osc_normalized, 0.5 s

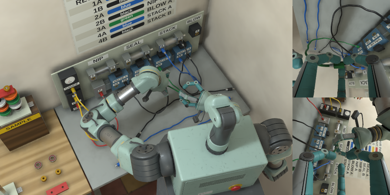R 438 -18 267, 65 76 -2, 23 -18 96, 29, tips 0 -22 132, 19 11 132, -19 11 132. L 507 42 236, 35 -36 -87, 38 90 -22, 13, tips 0 14 129, 12 -3 130, -15 -7 131. Base. Camera -428 312 1761, 50 -10 -86, -21 -98 -1

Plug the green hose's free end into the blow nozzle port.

[0.260, 0.224, -0.055, 0.016, 0.035, -0.011, 0.59, 0.000, 0.000, 0.000, 0.000, 0.000, 0.000, 0.000, 0.000, 0.000, 0.001, 0.005, -0.001, 0.000, 0.000, 0.000, 1.00, 0.000, 0.000, 0.000, 0.000, 0.000, 0.000, 0.000, 0.000, 0.000, 0.000, 0.000, 0.000]
